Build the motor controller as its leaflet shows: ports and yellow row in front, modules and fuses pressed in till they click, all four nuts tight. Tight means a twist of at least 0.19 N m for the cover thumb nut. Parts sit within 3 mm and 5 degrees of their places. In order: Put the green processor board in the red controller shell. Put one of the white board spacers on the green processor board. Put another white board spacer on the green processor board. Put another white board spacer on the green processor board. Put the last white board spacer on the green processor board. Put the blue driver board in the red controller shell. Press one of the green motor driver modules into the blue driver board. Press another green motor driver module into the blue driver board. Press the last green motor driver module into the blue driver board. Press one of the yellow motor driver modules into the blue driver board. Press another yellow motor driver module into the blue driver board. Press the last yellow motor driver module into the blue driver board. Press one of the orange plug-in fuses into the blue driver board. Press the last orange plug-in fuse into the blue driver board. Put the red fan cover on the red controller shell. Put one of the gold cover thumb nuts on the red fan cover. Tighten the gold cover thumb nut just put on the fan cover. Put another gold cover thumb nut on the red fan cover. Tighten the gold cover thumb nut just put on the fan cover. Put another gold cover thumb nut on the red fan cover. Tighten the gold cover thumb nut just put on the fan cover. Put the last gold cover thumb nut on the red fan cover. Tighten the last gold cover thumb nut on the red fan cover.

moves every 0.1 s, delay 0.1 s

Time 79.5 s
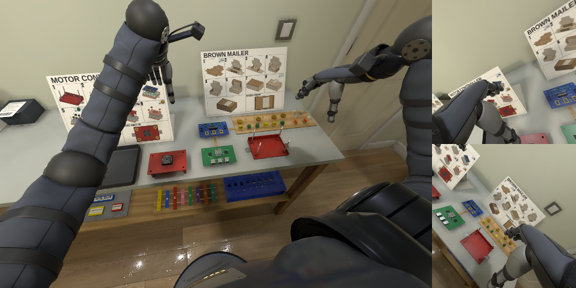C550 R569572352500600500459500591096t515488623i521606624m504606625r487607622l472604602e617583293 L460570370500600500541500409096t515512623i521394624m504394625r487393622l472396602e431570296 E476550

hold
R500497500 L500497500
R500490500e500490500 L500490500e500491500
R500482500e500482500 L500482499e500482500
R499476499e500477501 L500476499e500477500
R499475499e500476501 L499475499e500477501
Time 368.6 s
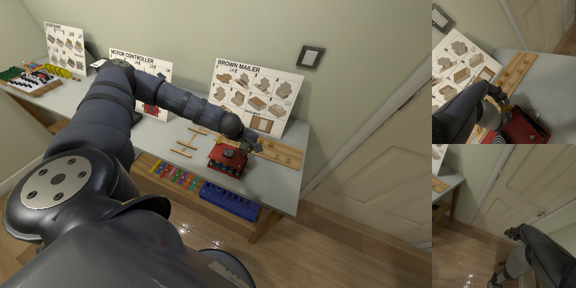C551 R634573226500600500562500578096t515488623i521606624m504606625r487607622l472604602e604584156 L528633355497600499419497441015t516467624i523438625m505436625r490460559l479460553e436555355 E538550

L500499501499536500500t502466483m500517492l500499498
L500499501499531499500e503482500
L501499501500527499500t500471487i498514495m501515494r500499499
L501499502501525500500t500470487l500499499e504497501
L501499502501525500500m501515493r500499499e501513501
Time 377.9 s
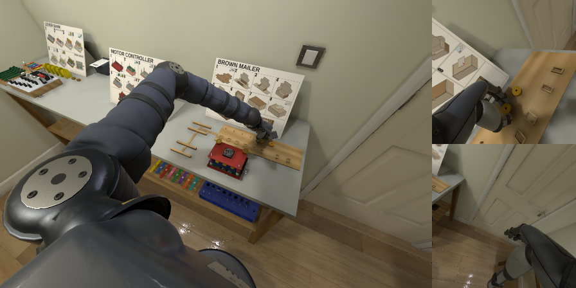C551 R634573226500600500562500578096t515488623i521606624m504606625r487607622l472604602e604584156 L552650384500600500423500437020t515471624i524435625m507435625r490460566l479461559e467557356 E538550

L500500500t501490498m500504499
Lr500500497l501499497
L500494500m500505498r500500497l501500497
L499484500500499499500
L497471499500498499500t501490497r500500497l500500498
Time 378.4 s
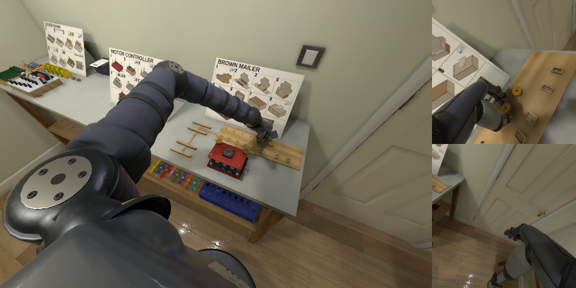C551 R634573226500600500562500578096t515488623i521606624m504606625r487607622l472604602e604584156 L552648384500600500423500437019t515469624i523435625m506435625r490460561l479461555e467557356 E538550

L493461496500496500500l500500498
L486456492500492500500t501489497i499506499r500499497e479473501
L477459487500486500500t501488496m500506498l500499498e473476500
L469468483500482500500t501487496i499507498e469484499
L464479481499479500500r499499499e472491498
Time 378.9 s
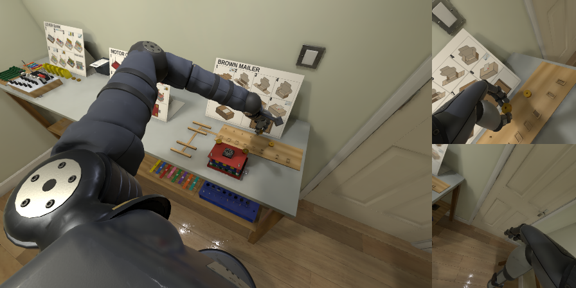C551 R634573226500600500562500578096t515488623i521606624m504606625r487607622l472604602e604584156 L545628380501600501434501425018t515469624i523435625m506435625r490459557l479460552e457546357 E538550

L462490480500477500500l500499499e477494497
Re500498498 L461497479500476500500r500499499
L462500478500477501500
L461500479500477501500
L460502479500476501500t500488496r499499499l500499500
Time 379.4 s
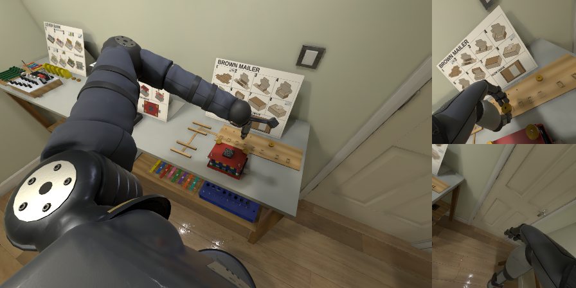C551 R634573226500600500562500578096t515488623i521606624m504606625r487607622l472604602e604583156 L525624369501600502470502405018t515469624i523436625m506435625r490458556l478459551e444543356 E538550

L461501479500476500500
L462501478500477501500
L461502478500477501500
L462502479500477501500e491504498
L463501480500478501500e491502498
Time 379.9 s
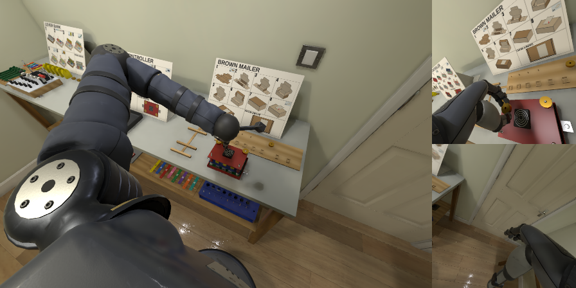C551 R634573226500600500562500578096t515488623i521606624m504606625r487607622l472604602e603583156 L504624358501600503512503401018t514469624i523436625m506435625r489457556l478458551e436547354 E538550

L470504484500482501500
L481510490500488501500
L491511495499494501500
hold
hold
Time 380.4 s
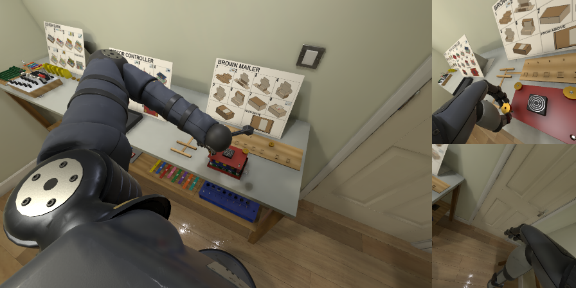C551 R634573226500600500562500578096t515488623i521606624m504606625r487607622l472604602e604583156 L494627352500600503534503406018t514469624i523436625m506435625r489457556l478458551e433549354 E538550

hold
L500502499500500501500
L500504499500500502500
hold
Lt502488497
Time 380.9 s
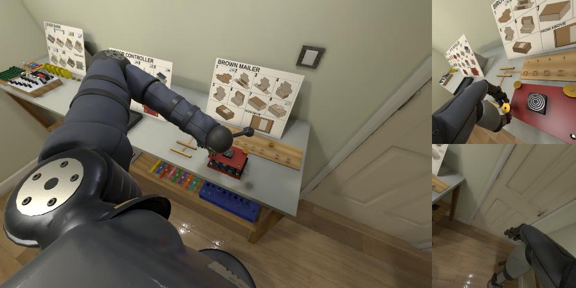C551 R634573226500600500562500578096t515488623i521606624m504606625r487607622l472604602e604583156 L494628352498600503534503406018t514469624i523436625m506435625r489457556l478458551e435550354 E538550

hold
hold
L500500500
L500501500
L500502500
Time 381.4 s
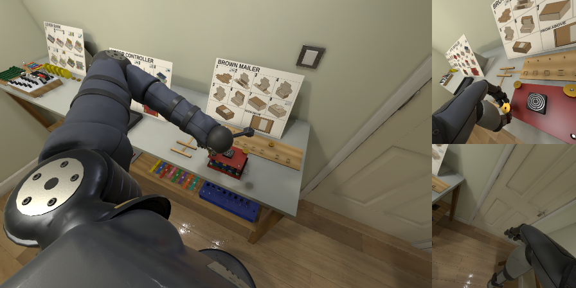C551 R634573226500600500562500578096t515488623i521606624m504606625r487607622l472604602e604583156 L494628352498600503534503406018t515469624i523436625m506435625r489457556l478458551e435550354 E538550

L500502500
L500503500
L500503500
L500502500
L500501500
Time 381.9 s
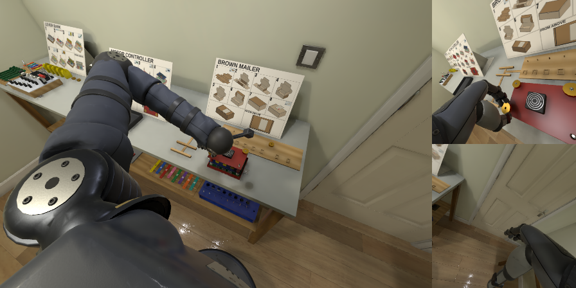C551 R634573226500600500562500578096t515488623i521606624m504606625r487607622l472604602e604583156 L494629352498600503534503406018t515469624i523436625m506435625r489457556l478458551e435550354 E538550

hold
hold
L499502500499500499500t502483495i499508498m500508497r500500501
L499504500498500499500t503471488i498515495m499514493l501501501
L499505501t505463482i498519493m499519491
L500504500t505463482
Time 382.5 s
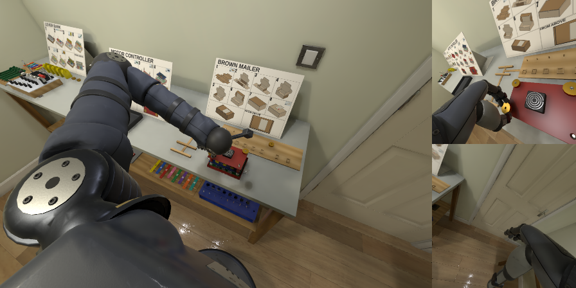C551 R634573226500600500562500578096t515488623i521606624m504606625r487607622l472604602e604583156 L493631352498600501534502406017t515468624i523436625m506436625r490457556l478458551e434551354 E538550

L500503500t504469487i498516494m499516493r500499499l500499499
L500501500500501500500t503474489i497513495m499514494
L499501500500508500500t503471488i497514495m499515494
L499501499500517500500t503473489i497513496m499514494
Re500501500 L499501499499532500500t503475490i498512496m499513495e462504486
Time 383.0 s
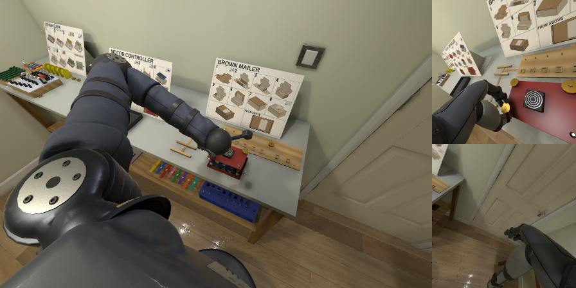C551 R634573226500600500562500578096t515488623i521606624m504606625r487607622l472604602e603583156 L493632352498600501530501405016t515468624i524437625m507436625r490457556l478458551e433551354 E538550

L499501500499545499500t503473489i497513495m499514494e442509474
L498500500500552499500t504471488i497515495m500515494
L498500500501553499500t504469487i497515494m500516493
L499500500501549500500
L499500500500544500500t502469487
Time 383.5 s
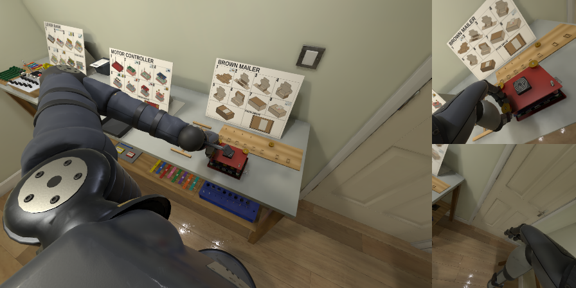C551 R634573226500600500562500578096t515488623i521606624m504606625r487607622l472604602e604584156 L493632352499600501455501411016t516468624i523437625m507436625r490457556l478458551e408553341 E538550

L499500500499539499500t502470487
L499500500499534499500
L499500500500531499500
L499500500500529499500t503469486
L499500501500528499500
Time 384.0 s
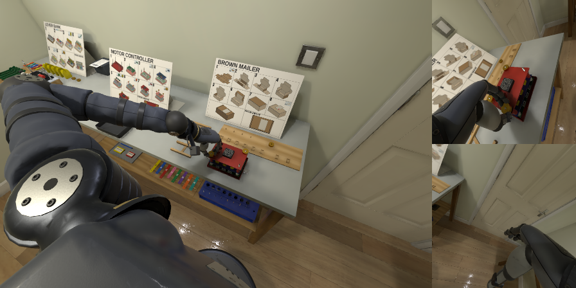C551 R634573226500600500562500578096t515488623i521606624m504606625r487607622l472604602e603583156 L493632352500600501408500460016t515468624i523437625m507436625r490457556l478458551e397553332 E538550

L500500501500528500500
L500500501500529500500
L500500501500530500500
L500500501500534500500t502472488i498514495m498515494
Re500500499 L500500501500539499500t503469486i498516494m498516493e520504517
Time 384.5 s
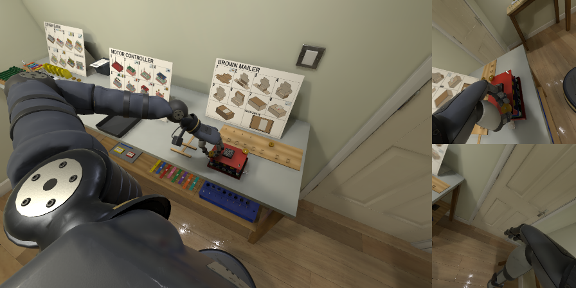C551 R634573226500600500562500578096t515488623i521606624m504606625r487607622l472604602e604583156 L493632353501600501401500512016t515468624i523437625m507436625r490457556l478458551e400553334 E538550

L501500501499545499500
L501500501499550500500
L502500501500552500500
L502500501500553500500
L502500500500553500500e545502522
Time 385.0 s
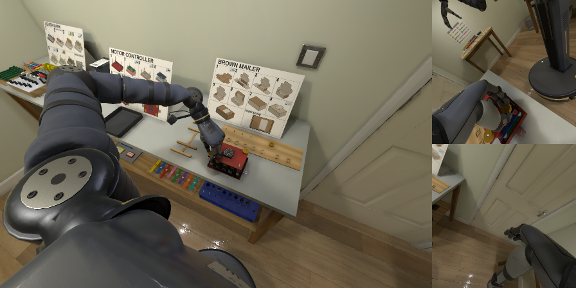C551 R634572226500600500562500578096t515488623i521606624m504606625r487607622l472604602e604583156 L493632353502600499441502581016t516468624i524437625m505437625r490457556l478458551e415554345 E538550

L502500500501554501500
L502500500501554501500t501469486e544497516
L502500499501553501500
L502500499501553501500e539492510
L502500499500554501500t501470487i498515495m500514494
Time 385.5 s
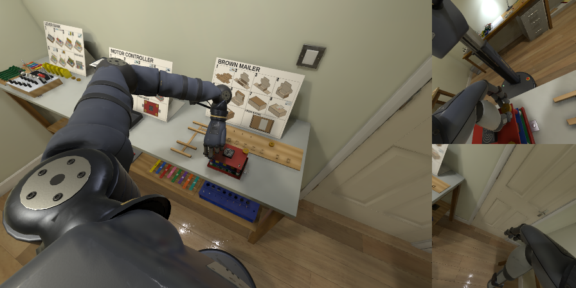C551 R634572226500600500562500578096t515488623i521606624m504606625r487607622l472604602e604583156 L493631353501600498534501594016t516468624i524437625m505437625r490457556l478458551e437554354 E538550

L501500499500554501500
L501500498501553500500e522494503
L501500498501542500500
L501500499501521501500t500471488i497514495
L500500499501506501500t500472489
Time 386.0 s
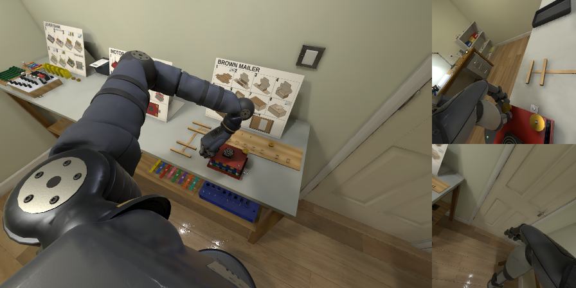C551 R634573226500600500562500578096t515488623i521606624m504606625r487607622l472604602e603583156 L493632353500600498595501531016t516468624i524437625m505437625r490457556l478458551e449551357 E538550

L500500499501501500500
hold
L500501499501499499500t500486496i499507498m501507498
L499502498502499497500t500500499i501500500m500501500
L499502498503497496500t500501500i500498500m500499500
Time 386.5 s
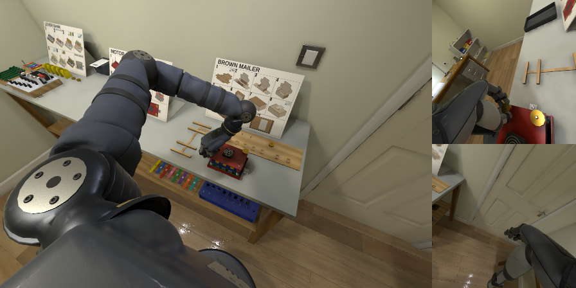C551 R634573226500600500562500578096t515488623i521606624m504606625r487607622l472604602e604583156 L494632353499600498596501526016t515468624i524437625m505436625r490457556l478458551e450551357 E538550

L500502499502495497500t500502500i500497500m499497500
L500502500501483499500t500502500i499496500m499496500
L500501501500464500500t500505500i500495500m500494500r500501502l500501501
L499500501500451500500i500495500m501497500r500502505l501503503e485504498
L499500501500447500500t499503500i500498500r500501504l501502506
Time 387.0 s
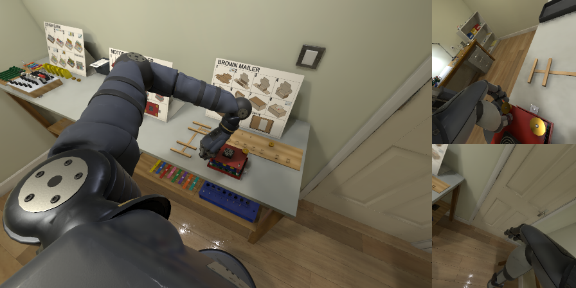C551 R634573226500600500562500578096t515488623i521606624m504606625r487607622l472604602e603583156 L493633353502600501585497552025t516473624i524432625m505432625r490457556l478458551e445553356 E538550

L499500501500447500500r500502506l501501504
L499500501500447500500r500501505l500500502e467501492
L499499501500447500500l500500502
L500499500500446500500
L499500500500446499500r500500502e458500483
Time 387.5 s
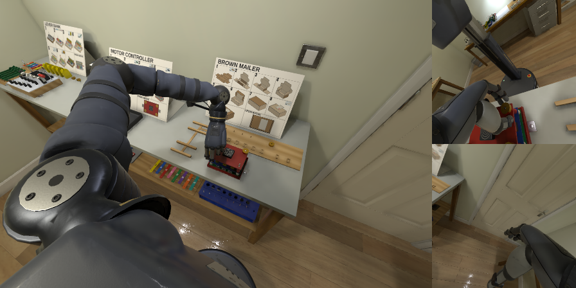C551 R634572226500600500562500578096t515488623i521606624m504606625r487607622l472604602e604583156 L493632353499600503505497600030t515476624i524430625m506431625r490460564l478460556e431553353 E538550

L499500500501447499500l500500502
L499500500501447499500
L499500499500447499500
L499499499500450499500l501500501
L500499499501456500500
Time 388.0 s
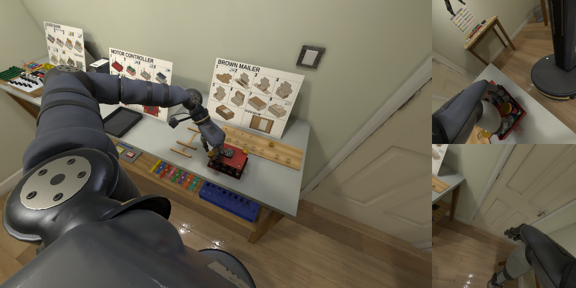C551 R634573226500600500562500578096t515488623i521606624m504606625r487607622l472604602e604583156 L493633353497600501419497559030t515476624i524430625m506431625r490460566l478460559e410554342 E538550

L500500499501460500500l501501501
L500500499500464499500
L500500499500467499500
L500499499500468500500
L500499499500468500500
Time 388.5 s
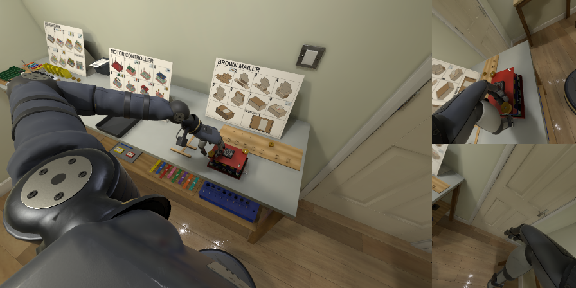C551 R634573226500600500562500578096t515488623i521606624m504606625r487607622l472604602e604583156 L493633353497600499400497491030t515476624i524430625m506431625r490460566l479461560e399554334 E538550

L501500499500468500500
L501500500500468500500
L501500500500466500500
L501500501501461500500
L500500501501456500500e526503522
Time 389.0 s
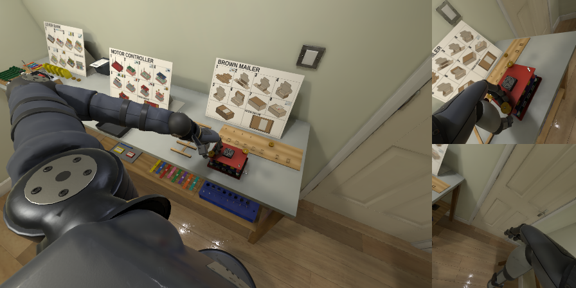C551 R634573226500600500562500578096t515488623i521606624m504606625r487607622l472604602e604583156 L493632352498600497423496437030t515476624i524430625m506431625r490460566l479461560e400554334 E538550

L500500500500452500500
L501499501500448500500
L501501500500446501500
L500501500500447501500
L500501499500462501500e537506517
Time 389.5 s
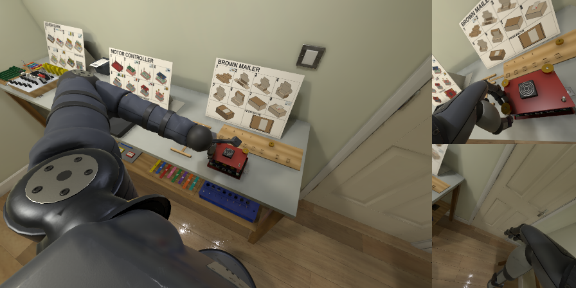C551 R634572226500600500562500578096t515488623i521606624m504606625r487607622l472604602e604583156 L493632353501600497501497400030t515476624i524430625m506431625r490460566l479461560e418558347 E538550

L500500499500483502500
L499500500
hold
hold
L500500500
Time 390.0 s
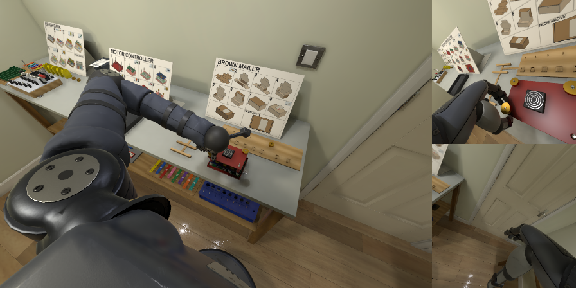C551 R634573226500600500562500578096t515488623i521606624m504606625r487607622l472604602e604583156 L493632352501600498534497406030t515476624i524430625m506431625r490460566l479461560e428560352 E538550

Lt500495500i500505500m500504500
Li500510500
Lt500495500i500507500m500504500
L500500500500502500500t500496500i500505500m500504500
L500500500500503500500t500501500i499499500m500504500
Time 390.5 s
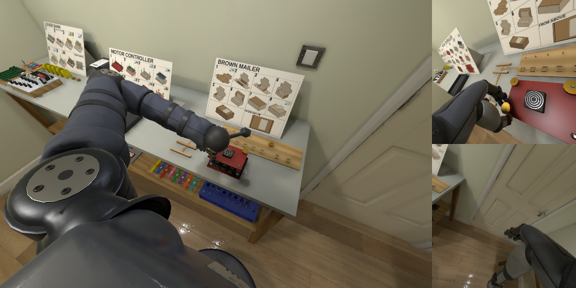C551 R634573226500600500562500578096t515488623i521606624m504606625r487607622l472604602e604583156 L493632352501600498534497406021t515472624i524436626m506434625r490460566l479461560e428560351 E538550

L500500500500504500500t500501500m500502500
L500500499500511500500t501488497i499507498m500504498r500500499l500500499
L500500499499529500500t503474491i498514496m500510495r500500497l500500497
L500500500499545499500t502474491i498515495m500511495l501500497
L499499500500552499500t503473490i498515495m500512495r500500497
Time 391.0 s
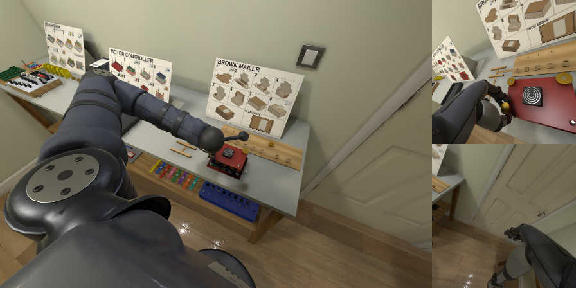C551 R634573226500600500562500578096t515488623i521606624m504606625r487607622l472604602e603583156 L493633352500600497512497401018t515470624i524437625m506437625r490460565l479461559e422559349 E538550

L499499500501553499500t503470487i498516494m499514494r500500497l501499497
L499499500500550500500t503466485i497518493m499516493
L499499500500546500500t504464483i496519492m499517492r500500497
L500499500500541499500t503466484r500500497l500500498
L499499500500535499500t503468485i497518493m499516492l500500498
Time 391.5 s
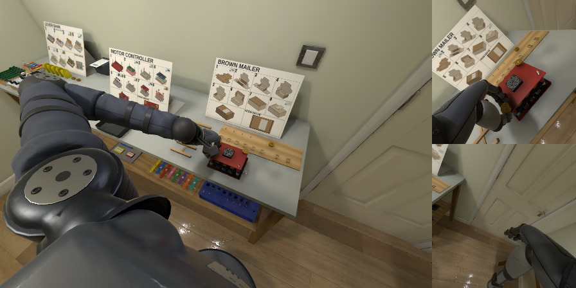C551 R634573226500600500562500578096t515488623i521606624m504606625r487607622l472604602e604583156 L493633352497600498429496430016t516468624i524438625m506437625r490460561l479460555e401555335 E538550

L499499501499532499500t502470487i498517494m500515494r500499497l500500498
L499499501499531499500t502472488i498517494m500514494l500499498
L499499501500531500500t502473489i498516494
L500499501500531500500t501475490m499513494r500499499
L500499501500532500500t501476490i498515494l500499499
